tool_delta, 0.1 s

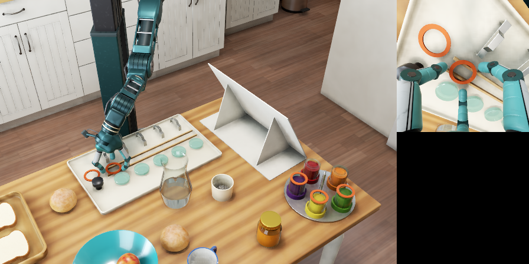R -305 1120 1135, 0 100 1, 75 0 66, 66, tips 0 -41 153, 36 21 153, -36 21 153. Base. Camera 1155, 0 65 76, 100 0 0

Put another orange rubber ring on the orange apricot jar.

R499501513500500500499i500500500m500500500 B500500500
